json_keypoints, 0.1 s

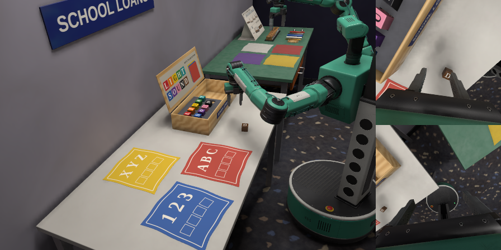R 577 -30 432, 0 0 -100, 0 -100 0, 110. L 411 532 148, 1 0 -100, -59 -81 0, 54. Base. Camera -660 1674 961, 69 -51 -52, -63 -77 -7
{"right": {"points": [577.6, -30.1, 551.9, 577.2, 34.7, 431.8, 577.2, -95.3, 432.0]}, "left": {"points": [410.4, 532.4, 267.7, 389.3, 502.4, 147.6, 433.0, 562.1, 147.8]}, "base": [0.0, 0.0, 0.000]}

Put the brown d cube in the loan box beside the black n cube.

{"right": {"points": [576.8, -30.8, 552.0, 576.6, 34.2, 431.9, 576.7, -95.8, 432.0]}, "left": {"points": [386.3, 530.3, 267.1, 360.1, 503.8, 147.1, 412.0, 556.5, 147.0]}, "base": [0.0, 0.1, 0.001]}
